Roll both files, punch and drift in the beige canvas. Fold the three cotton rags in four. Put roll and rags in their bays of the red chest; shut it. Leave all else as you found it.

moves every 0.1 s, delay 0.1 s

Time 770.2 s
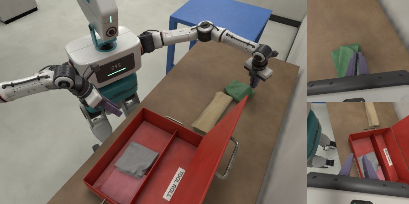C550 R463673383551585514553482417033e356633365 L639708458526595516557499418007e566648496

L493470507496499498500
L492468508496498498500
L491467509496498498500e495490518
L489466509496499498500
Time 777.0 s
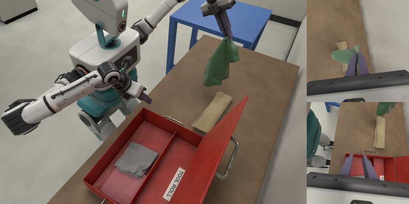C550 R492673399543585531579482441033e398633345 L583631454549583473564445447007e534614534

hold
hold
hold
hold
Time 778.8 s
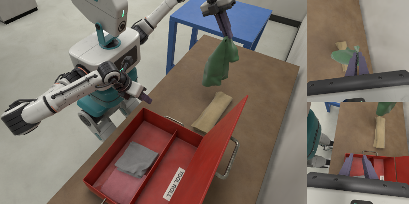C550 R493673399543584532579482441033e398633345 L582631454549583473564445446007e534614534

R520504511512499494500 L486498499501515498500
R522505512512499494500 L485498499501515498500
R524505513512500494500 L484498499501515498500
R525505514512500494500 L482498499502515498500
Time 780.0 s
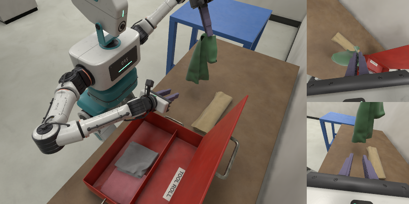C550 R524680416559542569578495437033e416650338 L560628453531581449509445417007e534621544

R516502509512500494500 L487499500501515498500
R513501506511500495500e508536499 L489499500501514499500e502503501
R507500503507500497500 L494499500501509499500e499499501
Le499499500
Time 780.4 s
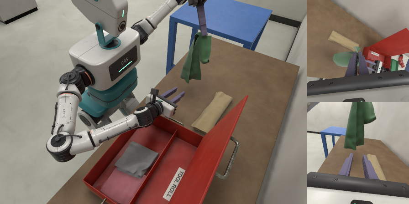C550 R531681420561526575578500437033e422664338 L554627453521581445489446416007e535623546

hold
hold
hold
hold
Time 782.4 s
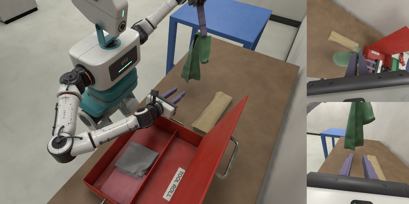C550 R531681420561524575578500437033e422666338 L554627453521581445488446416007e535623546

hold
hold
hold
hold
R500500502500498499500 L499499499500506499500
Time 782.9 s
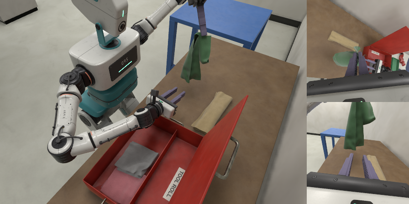C550 R531681420561524575578500437033e422666338 L554627453521581445488446416007e535623546

R500499503500496499500e505508501 L497499498499512498500
R500499504500496500500e508509502 L496499498499514498500
R500498505500496500500e508507502 L496499498499515498500
R500498505500496500500e508505502 L495499497499515497500
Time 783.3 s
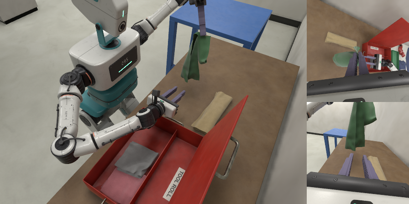C550 R531680421557524579581500441033e424669338 L553627452513580441472446420007e536624546

R501498504500496500500 L495499497499514497500
R500498505500496500500 L495499498499514498500
R500498505500496500500 L495499498499515498500
R501498505500496500500e510506503 L495499497499515498500
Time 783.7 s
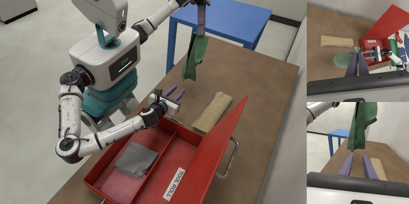C550 R531679423552524582584500447033e427671339 L551626451503579438453447430007e538626545

R500498506500496500500e509509503 L495499497500514497500
R500498505500496500500 L495498498500514497500
R500497506500496500500 L494498498499514498500
R501498506500496500500 L495499498499514498500e502499495
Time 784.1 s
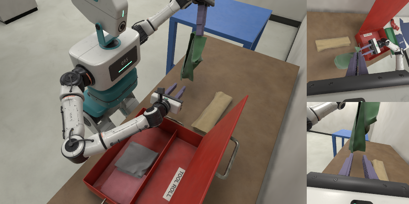C550 R531678426547524585588500452033e431673340 L548626450492578438436449442004e540627542

R501498506500496500500 L495499498499515497500
R500498505500496500500 L495499498499515497500
R500498504500496500500e507506503 L495500499500514498490
R500498504500496500500e508509504 L495499499499514498500
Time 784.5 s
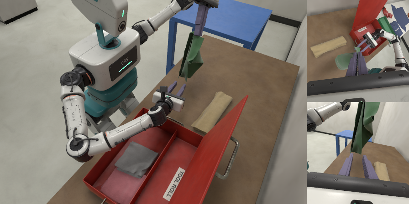C550 R531677428541524588591500458033e435673341 L546625449482578440423451459004e541627539

R500498504500496500500e508508504 L495499499499515497500
R500498505500496500500e509503504 L496499499499515497500
R500499503500496500500 L496499499500514498500
R500499503500496500500 L496500500500514498500
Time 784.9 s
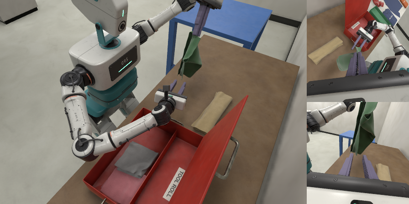C550 R531676430536524590593500463033e438676343 L544625449472578444414453478003e543627534

R500499502500496500500 L497500500499513497500
R500499502 L499500500499508498500
L500500501500503500500
L499500500500501500500
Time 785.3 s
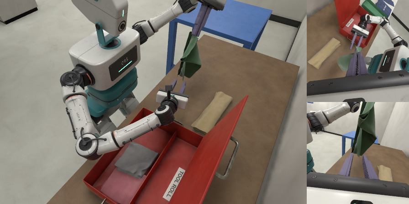C550 R532676431531524592595500468033e441677344 L543625449466579449411456492003e544627530

hold
hold
hold
hold
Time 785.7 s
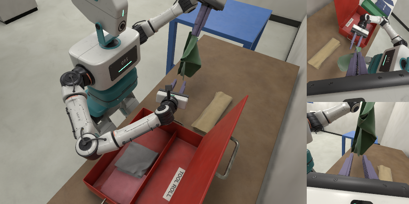C550 R531676431532524592595500468033e441677344 L543625449466579449411456492003e544627529

hold
hold
hold
hold
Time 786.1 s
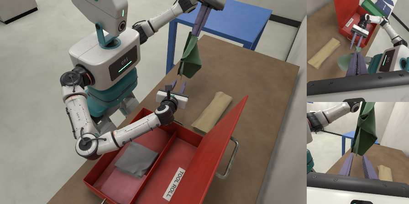C550 R531676431532524592595500468033e441677344 L543625449466579449411456492003e544627529

hold
hold
hold
R501503506500500500497
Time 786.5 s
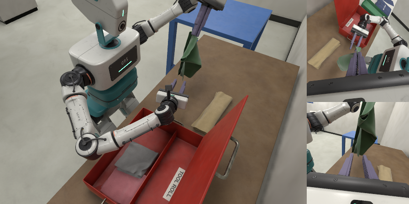C550 R531676431532524592595500468033e441677344 L543625449466579449411456492003e544627529

R502506512
R503507516
R503508517
R503508517
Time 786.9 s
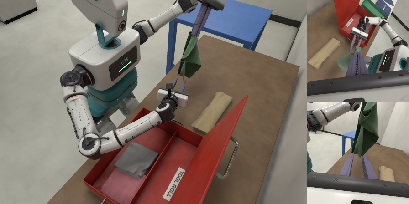C550 R533679436531524592595500468030e443678345 L543625449466579449411456492003e544627529

R504507516e508500504
R504506516e508500504
R505505516500500500497e509500505
R505505516
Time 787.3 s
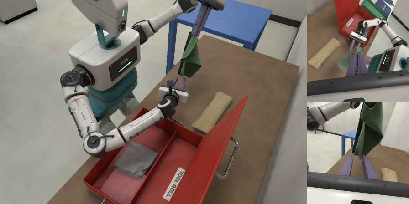C550 R534682444531524592595500468030e447678347 L543625449466579449411456492003e544627529

R505504515
R505503513
R504502509
R502501505
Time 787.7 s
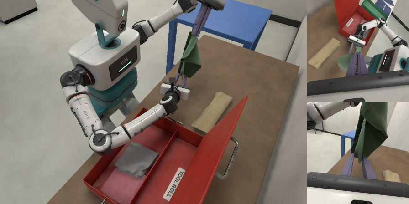C550 R537683450531524592595500468027e451679350 L543625449466579449411456492003e544627529

hold
R500500500
hold
hold
R500500500500500500492
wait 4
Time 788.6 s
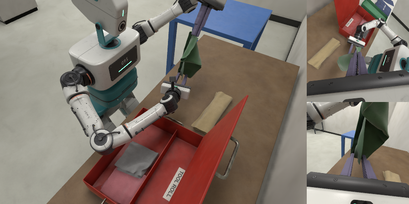C550 R537684451531524592595500468027e452679350 L543625449466579449411456492003e544627529

hold
R500500500500500500492
hold
hold
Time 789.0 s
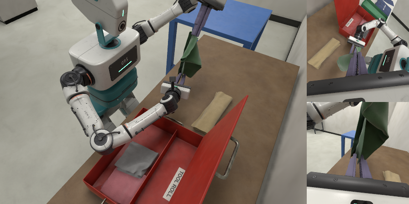C550 R537684451531524592595500468011e452679350 L543625449466579449411456492003e544627529

hold
R500500500500500500494
R500500501500500500494
hold
hold
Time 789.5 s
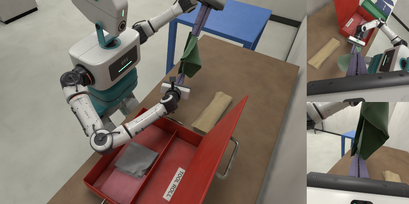C550 R537684451531524592595500468002e452679350 L543625449466579449411456492003e544627529

hold
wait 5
R499499497497502501500 L502500501501493502500
R498497494493503501500 L503500502502486505500
R496496493491504501500 L503501504502484506500e496500515
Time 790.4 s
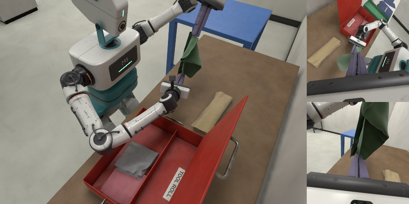C550 R537683450533528590594500466002e452677350 L544625449468579447413454485003e544627530

R496496492491504501500 L504502504502484505500
R496495491492504501500 L504501504502484505500
R495495490492503501500 L504501504502483506500
R495494490491503501500e493471497 L505502505503483506500
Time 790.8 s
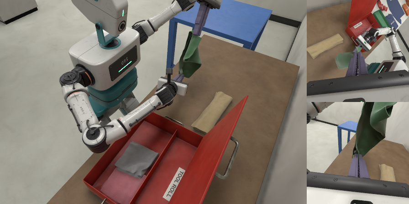C550 R535681446538539584592496461002e449666347 L545626450475578443423448463003e543627536

R495493490491504502500 L505502505503484506500
R495493489491504502500 L504502505502484506500
R495493489491504501500 L504502505502483505500
R495492490492503501500 L505502505503483505500e494498510
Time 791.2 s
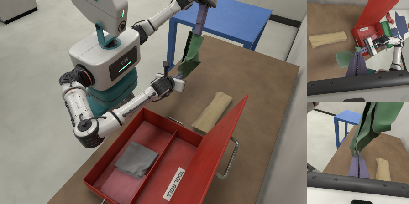C550 R533678441541551575589492456002e445654346 L547627453483578440441443443003e541628541

R495492490492503501500 L505503505503484506500e494497509
R496492489491504501500 L505503505502484506500
R496492490491504501500 L505503505502483506500
R496491491491504501500 L504503505503483506500
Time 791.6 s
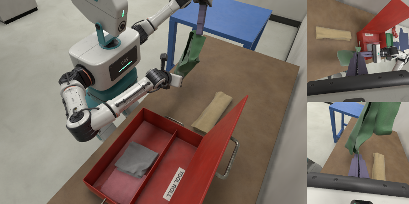C550 R530675437545561566587488452002e442645346 L549628455491579440463441428003e539628545

R496491491491504502500 L505504504503484505500
R497491492491504502500 L505504504503484505500
R498490492490504501500 L505504505502483506500
R498489492490504501500e496475511 L504505505502483506500e495497506
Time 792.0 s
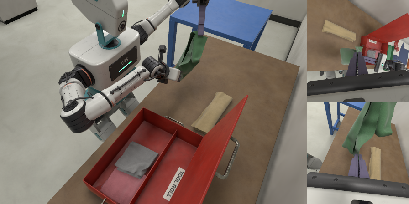C550 R529671433547570554584483449002e440635349 L551629457500581442487442419003e538628547

R498488492490505502500 L505507504503484506500e495497505
R497488491489505502500 L505507504503484505500e496498503
R498488491489504501500 L505508504503484505500e497499502
R498487491490504501500 L505508504502483506500e498499502
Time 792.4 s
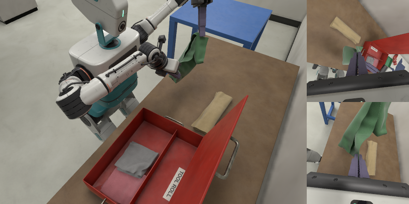C550 R528665429548579538581476447002e439625354 L554633459507584446513445417003e536627549

R498486491490505501500 L505508503502483506500e498498502
R498486491490505501500 L505509504502484506500
R498486492489505502500 L505510504503484506500
R499485492489505502500 L505511503503483506500
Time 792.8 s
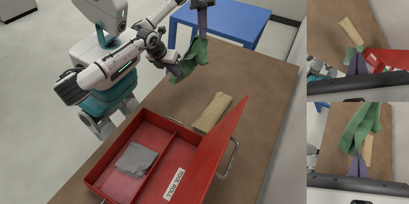C550 R527659425549584522578469445002e438616360 L556636460512586451538450422003e535626550

R499485493490505501500 L504511502503484505500
R499485493490504501500 L503511502502484505500
R500484493490504502500 L503511502502483506500
R501484494490505501500 L503512502502483506500e497495499
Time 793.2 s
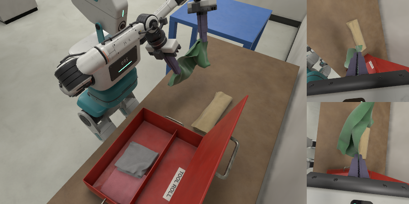C550 R526652422548588505575462445002e439609369 L557641461516589458561457433003e535625549

R501485495490505501500 L503512501502485506500
R501484496492503501500e501488520 L500512499498492509500
R503483497494502500500 L499514496493500512500
R504483499495502499500 L499516495491503513500
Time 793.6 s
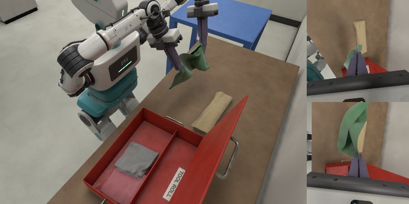C550 R527645420546588491572457446002e440603378 L558647461512591460576466445003e535625549

R504483499495502499500 L498517494491504513500
R505482499495502499500 L497517493491503513500
R506482499495501500500 L497517493491503513500
R505483500495501500500 L497518492491503514500
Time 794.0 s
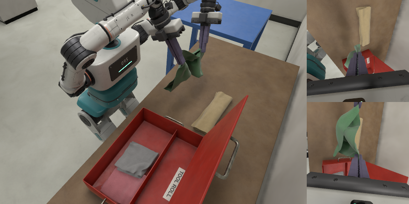C550 R529637419546587483570452448002e442601384 L557655458492585448579473445003e538634553

R505483500496502499500 L497517492491503514500
R505484500496502499500 L496515492491503513500
R505485501495502499500e503495518 L496514491491503513500
R505486502495501499500e503495519 L495513489491503513500
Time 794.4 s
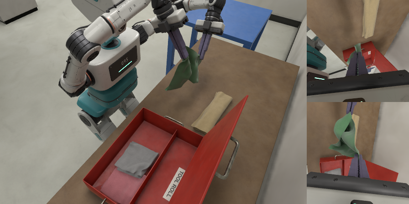C550 R531630419546585476569448449002e444599391 L555662455473573437581482444003e540643556

R506486502496501500500e504497518 L492512487491504513500
R506487502496501500500e506499519 L490511483490504513500
R506487503496502499500 L488511480491503514500
R506487504496502499500 L487510480491503514500
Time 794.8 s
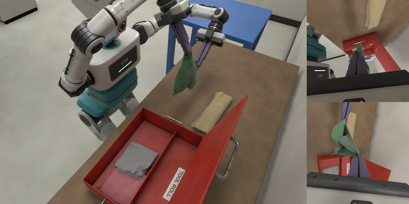C550 R534624421546584470568445451002e446598400 L552667448456556430580490441003e542649556

R506487503496501499500 L487508480491503513500
R505490503496501499500 L488507483491503513500
R504492502497501499500 L490505487492503512500e507519493
R502495501498501499500 L495502493495502508500
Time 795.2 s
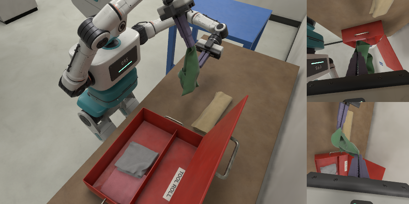C550 R536619422546581464567442453002e449598408 L546670440442536426578498438003e545654553

L499502498
hold
hold
hold
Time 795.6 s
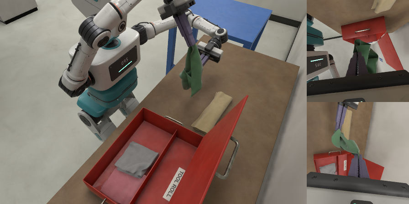C550 R536618422546581463566441454002e450598410 L545671439440531426578500437003e546658551

hold
hold
hold
hold
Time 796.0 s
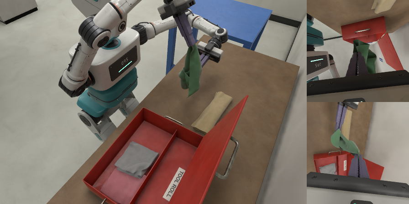C550 R536618422546581463566441454002e450598410 L545671439440531426578500437003e546658551

hold
hold
hold
hold
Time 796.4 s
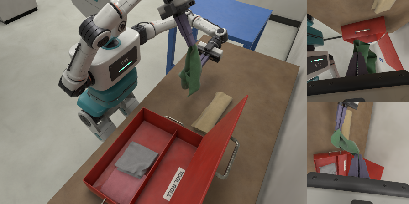C550 R536618422546581463566441454002e450598410 L545671439440531426578500437003e546658551

hold
L500500500500500500510
L500500500500500500507
hold
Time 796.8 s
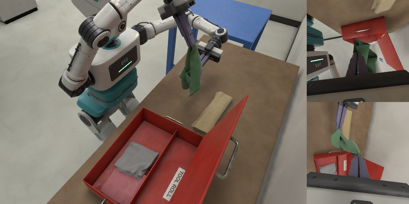C550 R536618422546581463566441454002e450598410 L545670439440531426578500437003e546658551

hold
hold
hold
hold
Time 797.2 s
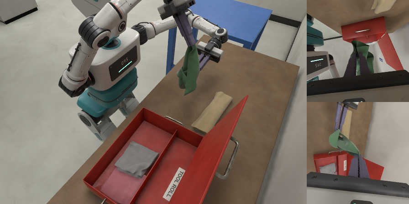C550 R536618422546581463566441454002e450598410 L546671439440531426578500437010e546658552

hold
hold
R500500500500500501500
hold
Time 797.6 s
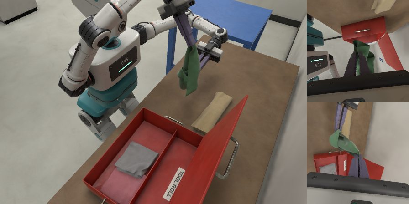C550 R536618422546581463566441454002e450598410 L546671439440531426578500437010e546658552

hold
hold
hold
hold
